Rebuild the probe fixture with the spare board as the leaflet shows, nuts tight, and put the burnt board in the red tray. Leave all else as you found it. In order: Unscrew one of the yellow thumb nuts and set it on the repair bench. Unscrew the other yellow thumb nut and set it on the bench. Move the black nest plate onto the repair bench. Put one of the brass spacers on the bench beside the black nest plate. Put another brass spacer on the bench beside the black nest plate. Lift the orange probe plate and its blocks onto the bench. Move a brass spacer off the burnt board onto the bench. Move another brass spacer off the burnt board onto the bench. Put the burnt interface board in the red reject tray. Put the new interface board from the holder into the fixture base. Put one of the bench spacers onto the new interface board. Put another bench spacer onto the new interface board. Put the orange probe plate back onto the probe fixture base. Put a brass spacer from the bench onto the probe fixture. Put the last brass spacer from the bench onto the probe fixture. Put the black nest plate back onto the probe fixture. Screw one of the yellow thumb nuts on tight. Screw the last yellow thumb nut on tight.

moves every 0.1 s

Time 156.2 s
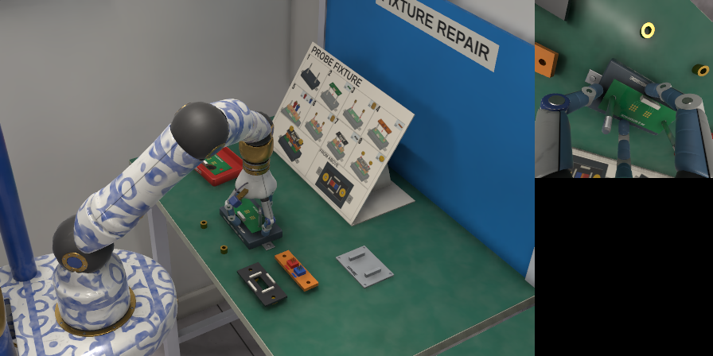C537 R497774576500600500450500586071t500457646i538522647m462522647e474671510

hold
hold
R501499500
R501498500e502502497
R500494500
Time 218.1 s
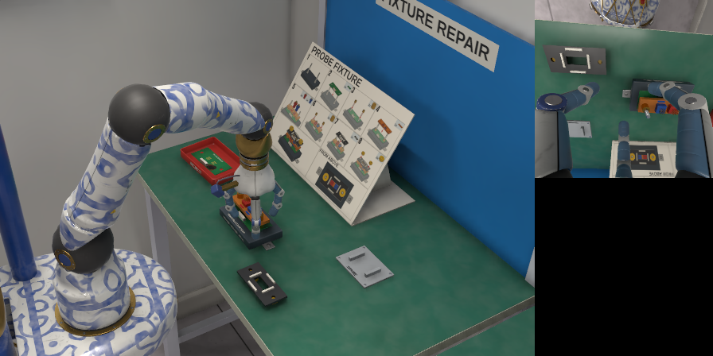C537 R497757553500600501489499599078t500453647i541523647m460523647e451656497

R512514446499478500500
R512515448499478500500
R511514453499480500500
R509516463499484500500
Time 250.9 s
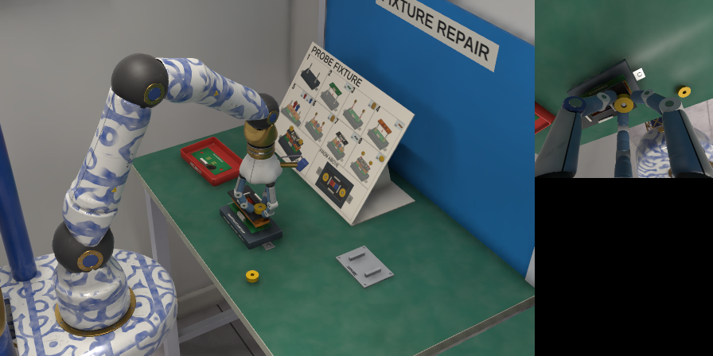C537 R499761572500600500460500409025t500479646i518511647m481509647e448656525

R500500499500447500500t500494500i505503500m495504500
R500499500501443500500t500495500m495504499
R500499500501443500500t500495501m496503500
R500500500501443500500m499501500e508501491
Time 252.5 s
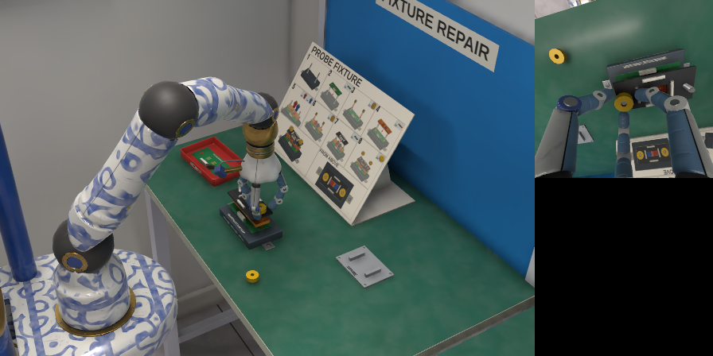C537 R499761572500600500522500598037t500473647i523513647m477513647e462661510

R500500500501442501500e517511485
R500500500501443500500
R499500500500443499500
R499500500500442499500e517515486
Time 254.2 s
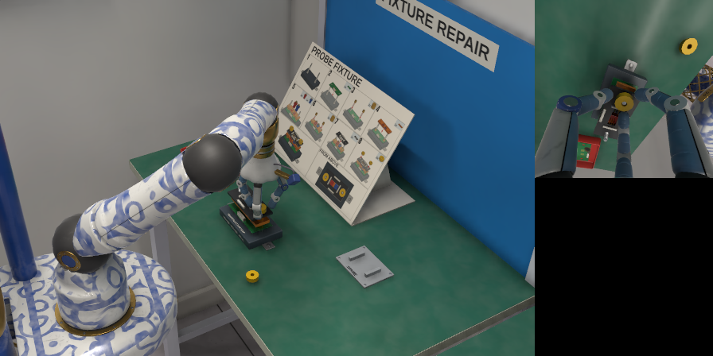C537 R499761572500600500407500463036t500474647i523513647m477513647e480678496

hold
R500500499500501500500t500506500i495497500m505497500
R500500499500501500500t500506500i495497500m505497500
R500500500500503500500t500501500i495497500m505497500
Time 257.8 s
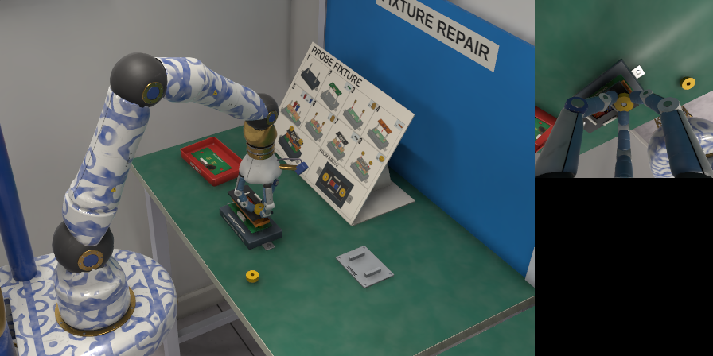C537 R499761572500600500441500419021t500481647i516509646m484509646e447656525

Rt500506498i493496497m507496497
R500500499500497500500t500501500i500500501m501500500
R500500499500485500500t500499500i501500500m499500500
R500500500500472500500t500498500i502501500m499501500
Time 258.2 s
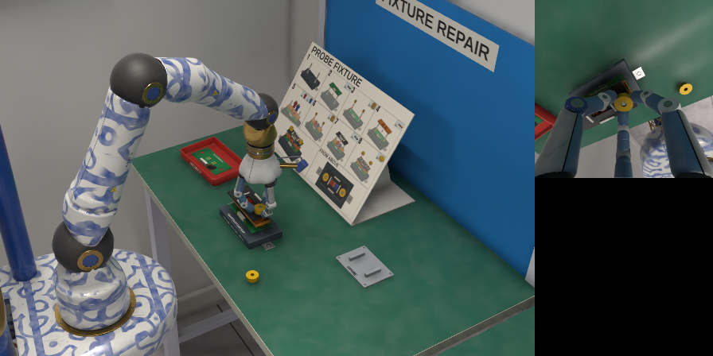C537 R499761572500600500454500411024t500479647i517510647m482509647e448656525

R500501500500458500500t500498499i502501499m499502499
R500500499500447500500t500497499i503501499m499502499
R500500500500443500500t500495500i505503500m495504500
R500500501501442500500t500494500m496503500
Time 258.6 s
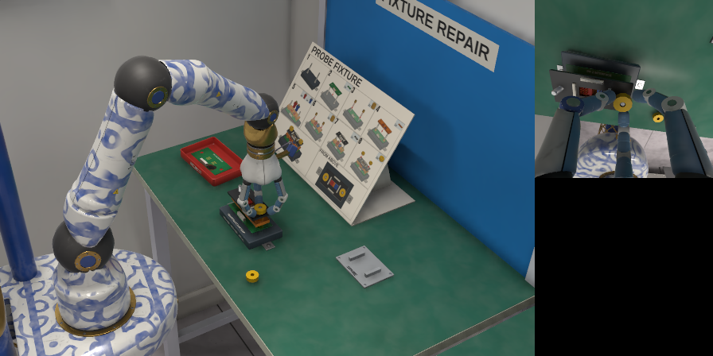C537 R499761572500600500530500405031t500477646i521512646m479512647e449656523

R499500500501442500500t500494501
R500500499500443500500e508502491
R500500500500442500500t500499500
R500500500501442500500t500501500
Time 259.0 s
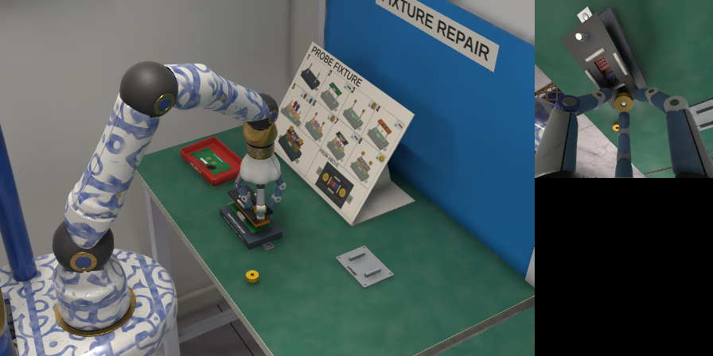C537 R499761572500600500592500462038t500472647i523513647m477513646e452657520

R500499500501443500500
R500499500500442500500
R500500500500443500500e512505489
R500500500500443501500
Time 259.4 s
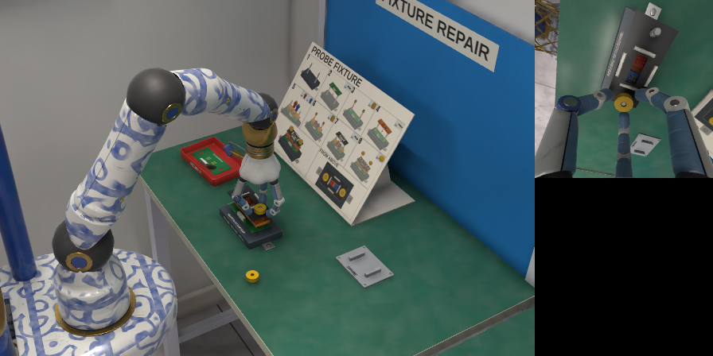C537 R499761572500600500589500546037t500473647i523516647m477513646e456658516

R500500499500442501500
R499501500501442500500i501497500
R500500500501442500500
R500500500500442500500i500499500
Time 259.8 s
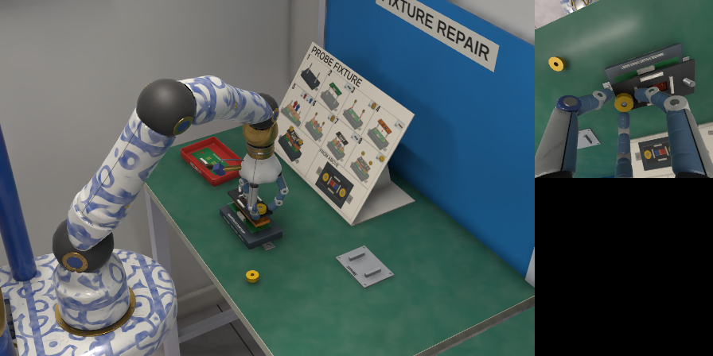C537 R499761572500600500521500598037t500473647i523513647m477513646e460660511

R500500500500442500500e516510486
R500500500500443500500
R500500500501443500500
R500500500501443500500
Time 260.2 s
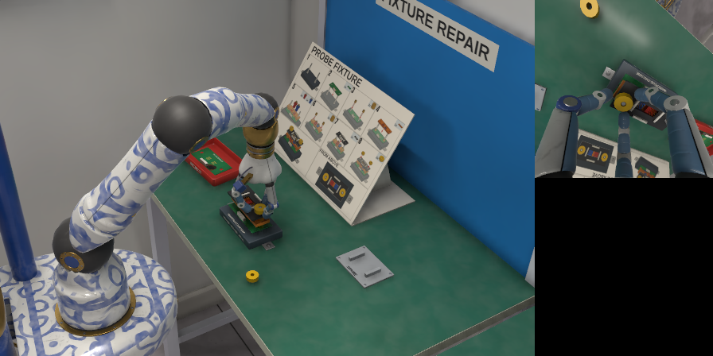C537 R499761572500600500438500579037t500473647i523513647m477513646e467665505

R500500500500442500500e518516485
R500500500500443500500
R500499500501443500500
R500499500501444500500
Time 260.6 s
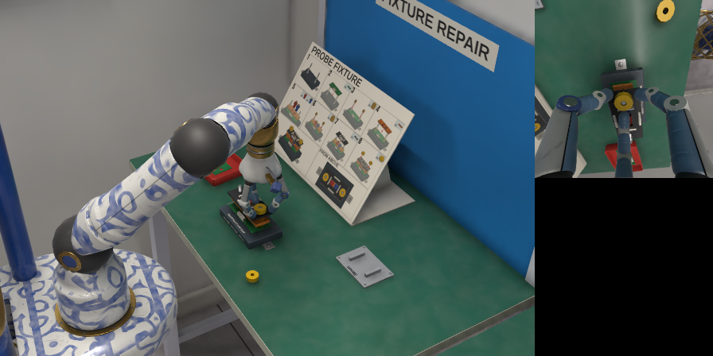C537 R499761572500600500400500504037t500473647i523513647m477513646e475672499

R500500500500453500500
R500500500500465500500
R499500500500481500500e507509495
hold
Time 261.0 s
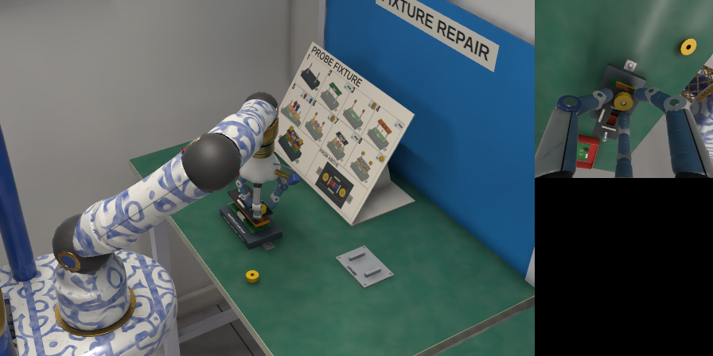C537 R499761572500600500408500461037t500473647i523513647m477513646e479677496

hold
R500500500500500500500
hold
Rt500503500i497499500m502499500
Rt500505500i495498500m504497500
R500500500500501500500t500505500
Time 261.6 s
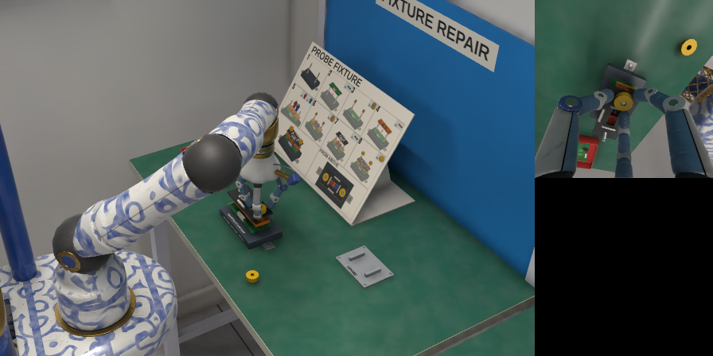C537 R499761572500600500408500461035t500475647i522512647m478513646e480678496

R501500500t500505500i495497500m504497500
R501499500500501500500t500505500i495497500m504498500
Rt500505500i495497500m504498500
R500500500500503500500t500501499i498499499m502499499
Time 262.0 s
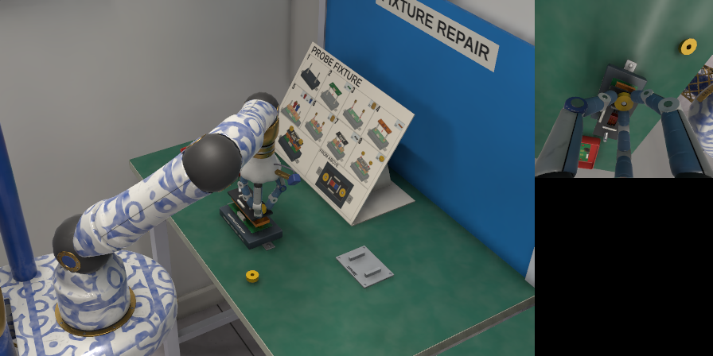C537 R499761572500600500407500462024t500481647i517510648m482511647e480678496

R500500500500515500500t500505497i493496496m507496496
R500500500500528500500t500509495i488493493m512493494
R500500500500542500500t500511495i485492492m513491493
R500500500499552500500
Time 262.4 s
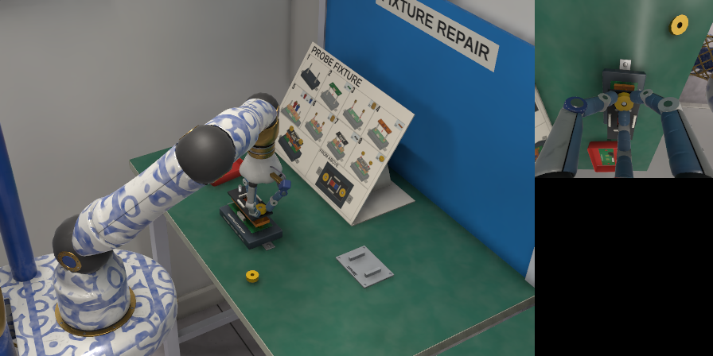C537 R499761572500600500400500501022t500481646i517509646m483510646e476673498

R500499500499556500500e484483512
R500499500500557500500i486493493
R500499500500558500500m512493494
R500499500499558500500
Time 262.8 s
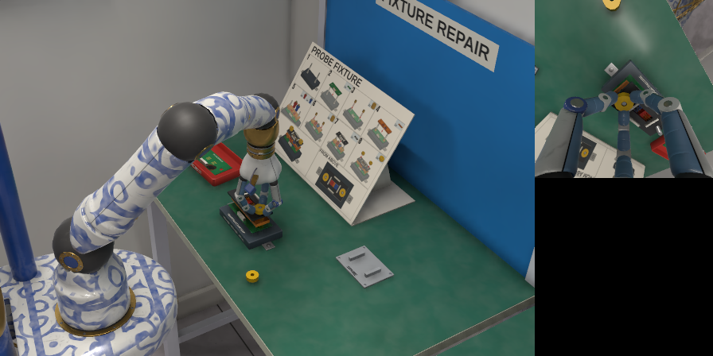C537 R499761572500600500436500577021t500481646i517509646m484509646e468666504

R500500500499557500500e485488514
R500500500499558500500
R500499500499558500500
R500499500500558500500
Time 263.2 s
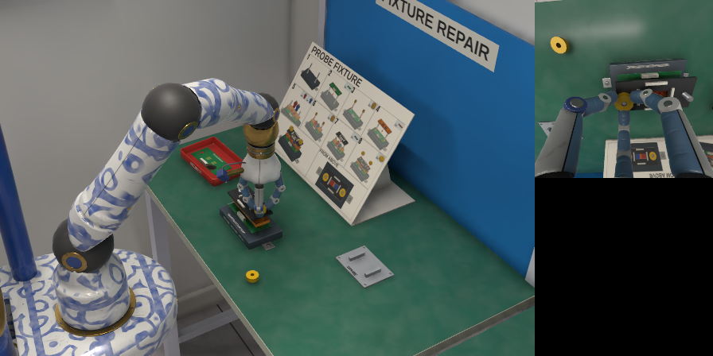C537 R499761572500600500517500598021t500481646i517509646m484510646e462661510

R500500500500558500500e489494510
R500500500499557500500
R500500500499557500500
R500500500499557500500i485494493m511492494
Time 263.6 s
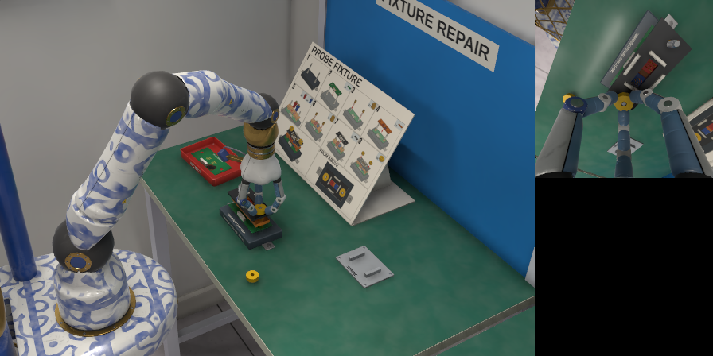C537 R499761572500600500581500559021t500481646i517509646m484509646e457658515

R501500500500557500500
R501500500500558500500e493497507
R500500500499558500500
R501500500499558500500
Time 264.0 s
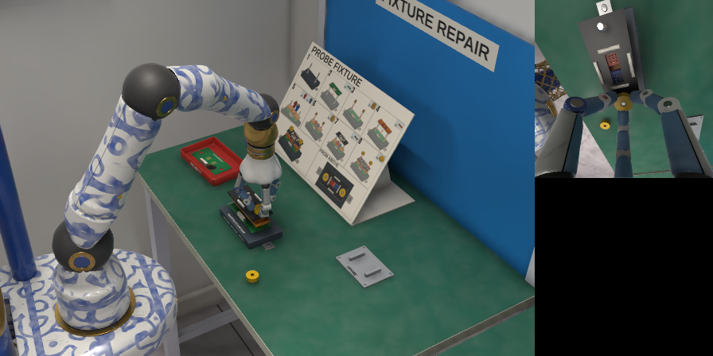C537 R499761572500600500594500466021t500481646i516509646m483508646e453657519

R500500500499557500500
R500500500499557499500
R501500500499557499500
R501500500500558500500e496499505
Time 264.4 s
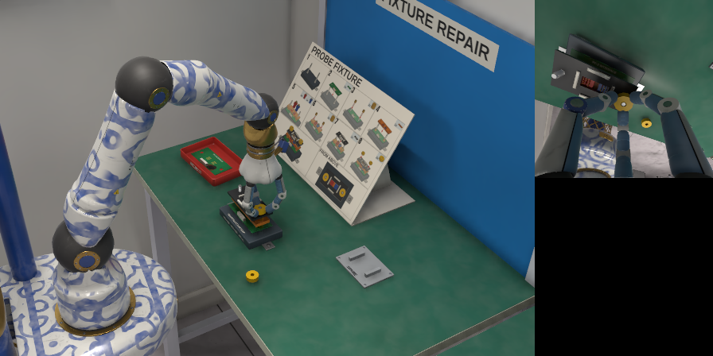C537 R499761572500600500534500406021t500481646i515509646m483508646e450656523

R501500500500558500500i487493493m513494494
R501500500499556500500
R500500500499546500500
R500500500500535500500
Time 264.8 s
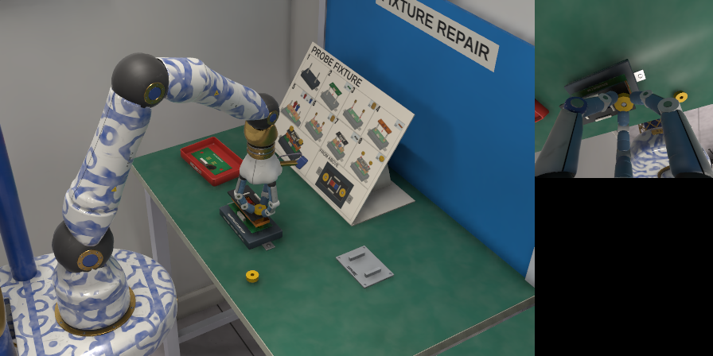C537 R499761572500600500463500407021t500482646i515509646m482509646e448656526

R501500500500520500500
hold
hold
hold
Rt500505498i493496497m507496497
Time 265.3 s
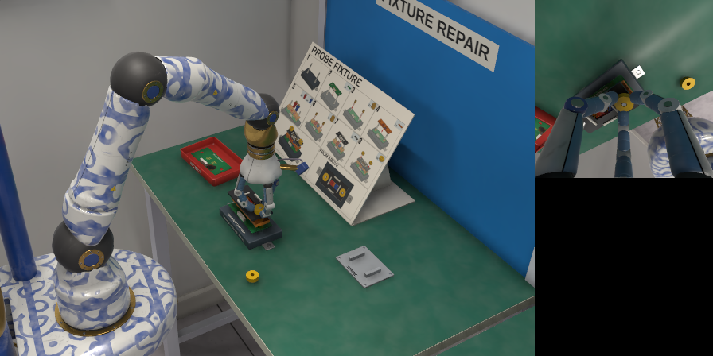C537 R499761572500600500441500419021t500482646i516510646m483510646e447656526

R500500499500497500500t500501500i499500500m501500500
R500500499500485500500t500499500i501500500m499500500
R500500500500472500500t500498500i501501500m499501500
R500500500500458500500t500498500i502501500m499501500
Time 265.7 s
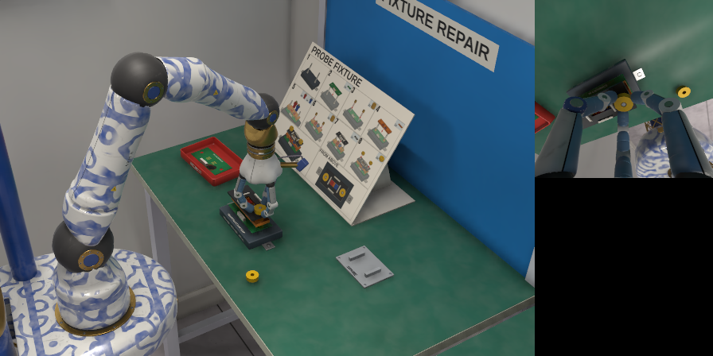C537 R499761572500600500460500408025t500480646i517511647m480510647e448656526

R500500500501448500500t500497500i503501500m499502500e506501491
R500500500501444500500t500495500i506502500m496503500
R500500500501443500500t500494500m497502500
R499500500500443500500t500494501
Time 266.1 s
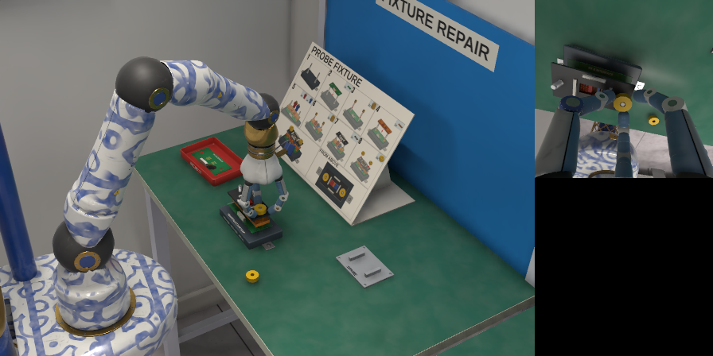C537 R499761572500600500539500408033t500476646i521513647m478512647e450656522

R500500500500442500500m499501500
R500500500501443500500t500499500
R500500500501443500500e508502489
R500499500501443500500t500501500
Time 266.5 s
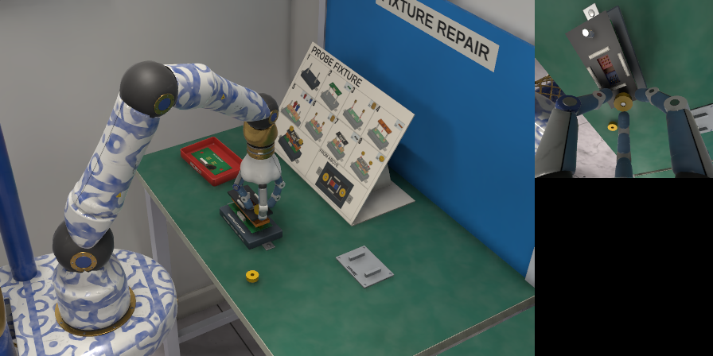C537 R499761572500600500596500471037t500473646i523514647m477513647e453657519

R500499500500443500500
R500500500500444500500
R500500500500443501500
R500500500500443501500e512505488
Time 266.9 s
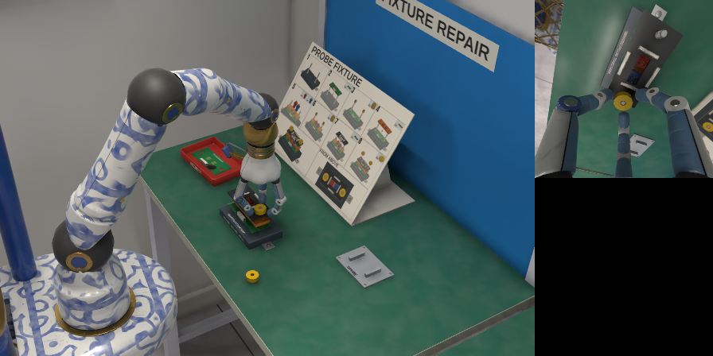C537 R499761572500600500584500554038t500474647i522516647m477513647e456658515

R499500500501443500500
R500500500501444500500
R500500500500443500500e514508487
R500500500500443500500
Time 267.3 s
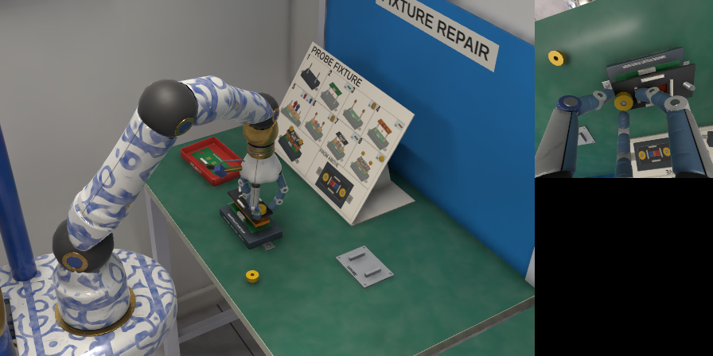C537 R499761572500600500514500599037t500474647i524514647m477513647e462661510

R500500499500443500500
R500500500501443500500i499499500
R500500500501443500500e517514484
R499499500500443500500
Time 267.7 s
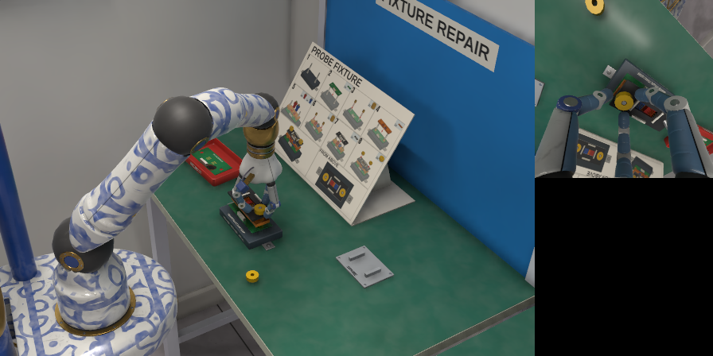C537 R499761572500600500434500575037t500474647i523513647m477513647e469666504

R500500500500443500500
R500500500500442500500
R500500500501445500500
R500500500501454500500e515517489
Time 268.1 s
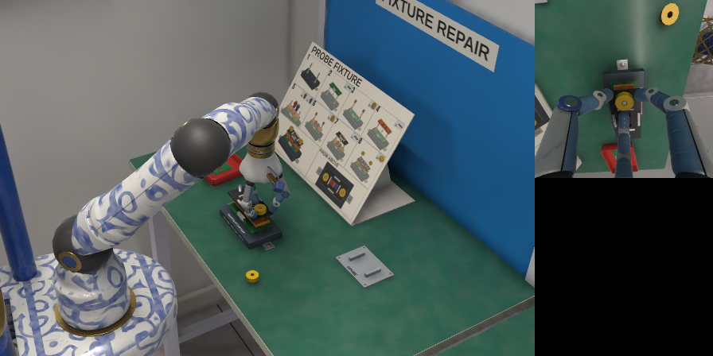C537 R499761572500600500400500499037t500474647i523513647m477513647e476673498

R500500500500465500500
R500500500500480500500
hold
hold
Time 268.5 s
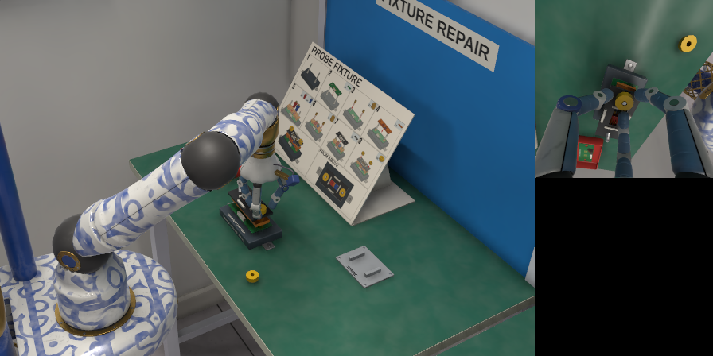C537 R499761572500600500406500466037t500474647i523513647m477513647e479677496

Rt500503500i497498500m502498500
Rt500505500i495497500m504497500
Rt500505500m504497500
Rt500505500i495497500m505498500
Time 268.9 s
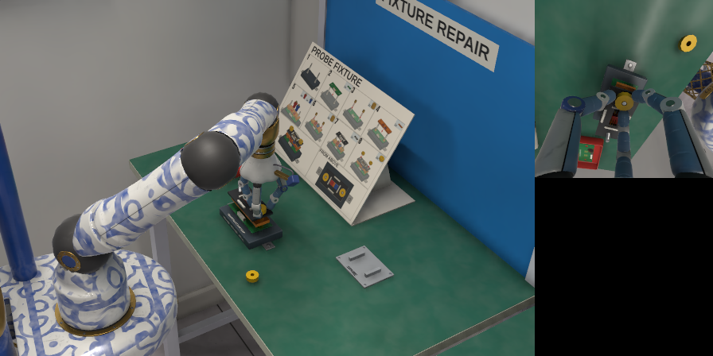C537 R499761572500600500406500466027t500478647i519511647m481511647e479677496

Rt500505500i495497500m505498500
Rt500505500i499499500m505498500
Rt500501500i498498499m502499500
Rt500509496i487492493m512493494
Rt500517491i476486485m522487486
Ri477487486
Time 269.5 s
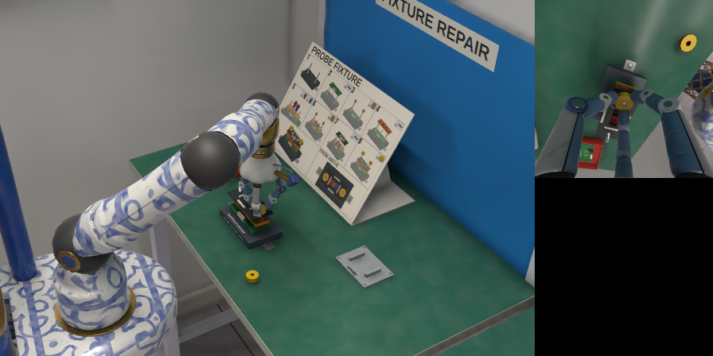C537 R499761572500600500406500467022t500482647i517510647m483510647e479677496

R500499500500502500500
R500499500500513500500i479487487m520488488
R499499500500528500500
R499499500499542500500
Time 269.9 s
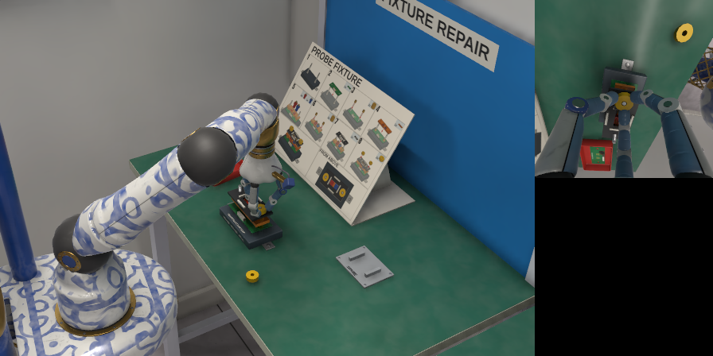C537 R499761572500600500401500487021t500482646i516509647m484510646e477674497

R500499500499552500500t500517491i477487486m520487487e485484511
R500499500499557500500t500519490i475486484m523485485
R500499499500558500500t500521488i472485481m525484482
R500499500500558500500t500522487i472484480m526483481
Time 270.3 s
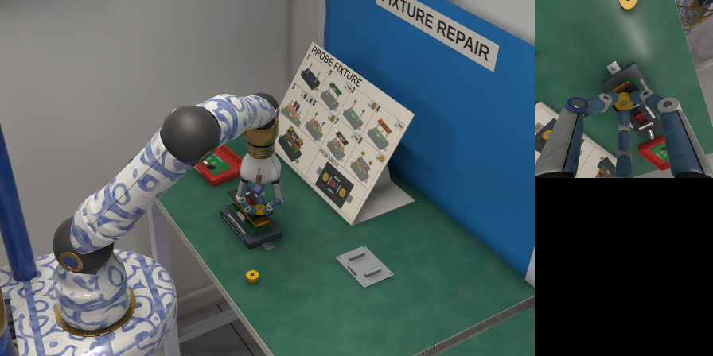C537 R499761572500600500424500565020t500482646i516510646m484510646e469667503

R500499500499557500500i472483480e485488513
R500499500499557500500
R500499500499558500500
R500499500500558500500
